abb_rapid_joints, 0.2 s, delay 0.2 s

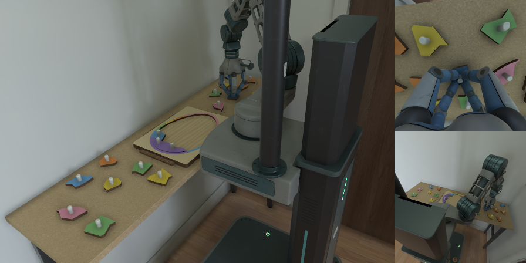R joints 89 -57 25 118 0 37 -71, 356 -350 832, 0 0 -100, 78 63 0, 16, tips 0 -18 157, 18 0 157, 0 17 157, -18 0 157. Torso joints 567. Base. Camera -339 800 1454, 53 -67 -52, -81 -58 -8
MoveAbsJ [88.9,-56.9,25.3,117.6,0.2,37.1,-70.9], vmax, fine, tool0;
g_MoveTo 15.9;
Set_thumb [0.0,-18.0,157.2];
Set_index [17.8,0.0,157.4];
Set_middle [0.0,17.0,157.0];
Set_ring [-18.0,0.0,157.1];
Set_torso [567.1];
Set_base [0.0,0.0,0.0];

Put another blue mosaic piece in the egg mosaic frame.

MoveAbsJ [89.0,-56.9,25.4,117.7,0.2,36.9,-70.9], vmax, fine, tool0;
g_MoveTo 0.0;
Set_thumb [0.0,-14.3,156.7];
Set_index [13.2,0.0,156.8];
Set_middle [0.0,13.2,156.6];
Set_ring [-14.8,0.0,156.3];
